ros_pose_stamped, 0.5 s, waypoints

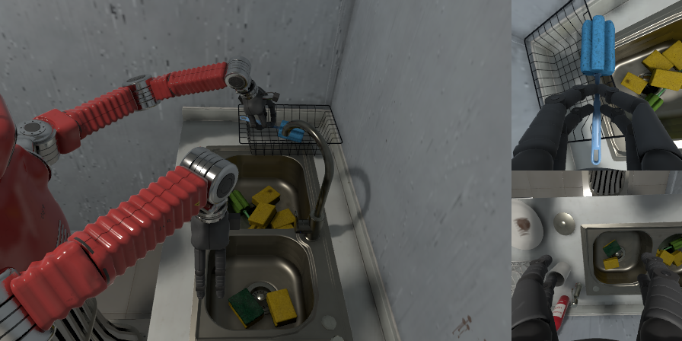R 513 -101 1131, 0 0 -100, 0 100 0, 126, tips 18 -74 147, 18 74 147, -18 74 147, -18 -74 147. L 670 507 1017, 44 17 -88, -31 -89 -33, 0, tips 18 6 144, 18 -5 144, -18 -12 146, -18 13 146. Camera 549 -532 1796, 6 72 -69, 100 -4 5
right_pose: {position: {x: 0.5128, y: -0.1010, z: 1.1311}, orientation: {x: 0.000, y: -1.000, z: 0.000, w: 0.001}}
right_gripper: {position: 0.1261}
right_thumb: {thumb_x: 0.0184, thumb_y: -0.0738, thumb_z: 0.1467}
right_index: {index_x: 0.0184, index_y: 0.0737, index_z: 0.1467}
right_middle: {middle_x: -0.0184, middle_y: 0.0737, middle_z: 0.1467}
right_ring: {ring_x: -0.0184, ring_y: -0.0737, ring_z: 0.1467}
left_pose: {position: {x: 0.6704, y: 0.5074, z: 1.0173}, orientation: {x: -0.950, y: 0.191, z: -0.207, w: 0.134}}
left_gripper: {position: 0.0000}
left_thumb: {thumb_x: 0.0184, thumb_y: 0.0058, thumb_z: 0.1442}
left_index: {index_x: 0.0184, index_y: -0.0053, index_z: 0.1437}
left_middle: {middle_x: -0.0184, middle_y: -0.0115, middle_z: 0.1461}
left_ring: {ring_x: -0.0184, ring_y: 0.0130, ring_z: 0.1464}

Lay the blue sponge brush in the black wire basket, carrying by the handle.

right_pose: {position: {x: 0.5130, y: -0.1012, z: 1.1309}, orientation: {x: 0.000, y: -1.000, z: 0.001, w: 0.001}}
left_pose: {position: {x: 0.7210, y: 0.6140, z: 0.9804}, orientation: {x: -0.937, y: 0.223, z: -0.193, w: 0.186}}
left_thumb: {thumb_x: 0.0184, thumb_y: 0.0086, thumb_z: 0.1451}
left_index: {index_x: 0.0184, index_y: -0.0072, index_z: 0.1455}
left_middle: {middle_x: -0.0184, middle_y: -0.0065, middle_z: 0.1450}
left_ring: {ring_x: -0.0184, ring_y: 0.0081, ring_z: 0.1444}
